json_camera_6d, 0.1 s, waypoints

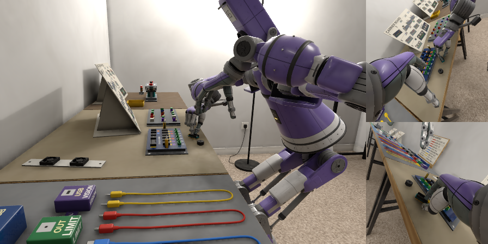R 42 44 974, -20 97 -10, -57 -20 -79, 2, tips 15 34 123, 17 57 124, 7 45 63, -10 43 56. L 111 -32 780, -1 96 26, 76 18 -62, 96, tips 15 12 123, 21 -106 124, 4 -106 125, -13 -107 122. Base. Camera 317, 1 -96 -26
{"right": {"position": [0.042, 0.044, 0.974], "rotation": [0.794, 0.103, -0.599, -0.574, -0.198, -0.795], "gripper": 0.002, "thumb": [0.015, 0.034, 0.123], "index": [0.017, 0.057, 0.124], "middle": [0.007, 0.045, 0.063], "ring": [-0.010, 0.043, 0.056]}, "left": {"position": [0.111, -0.032, 0.780], "rotation": [0.648, -0.194, 0.737, 0.762, 0.178, -0.623], "gripper": 0.096, "thumb": [0.015, 0.012, 0.123], "index": [0.021, -0.106, 0.124], "middle": [0.004, -0.106, 0.125], "ring": [-0.013, -0.107, 0.122]}, "base": [0.000, 0.000, 0.000]}

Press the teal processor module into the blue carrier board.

{"right": {"position": [0.042, 0.045, 0.974], "rotation": [0.799, 0.095, -0.594, -0.570, -0.194, -0.798], "gripper": 0.003, "thumb": [0.015, 0.032, 0.124], "index": [0.016, 0.057, 0.124], "middle": [0.007, 0.045, 0.064], "ring": [-0.010, 0.043, 0.056]}, "left": {"position": [0.100, -0.010, 0.829], "rotation": [0.809, -0.146, 0.569, 0.587, 0.222, -0.779], "gripper": 0.096, "thumb": [0.015, 0.012, 0.123], "index": [0.021, -0.106, 0.124], "middle": [0.004, -0.106, 0.125], "ring": [-0.013, -0.107, 0.122]}, "base": [0.000, 0.000, 0.001]}
